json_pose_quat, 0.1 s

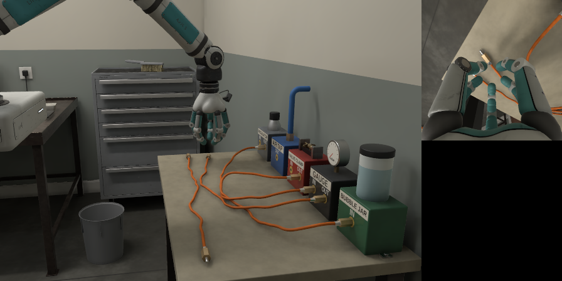R 627 271 75, 1 4 -100, -25 -97 -4, 38, tips 0 -28 147, 26 -9 146, 16 22 146, -16 22 146, -26 -8 146. Base. Camera 410 -897 384, 18 95 -26, 98 -19 0
{"arm": {"position": [0.627, 0.271, 0.075], "rotation": [0.018, -0.992, 0.126, -0.001], "gripper": 0.038, "thumb": [0.000, -0.028, 0.147], "index": [0.026, -0.009, 0.146], "middle": [0.016, 0.022, 0.146], "ring": [-0.016, 0.022, 0.146], "little": [-0.026, -0.008, 0.146]}, "base": [0.000, 0.000, 0.000]}

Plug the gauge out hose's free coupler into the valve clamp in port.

{"arm": {"position": [0.624, 0.275, 0.069], "rotation": [0.018, -0.990, 0.139, -0.001], "middle": [0.017, 0.023, 0.146], "little": [-0.026, -0.009, 0.146]}}
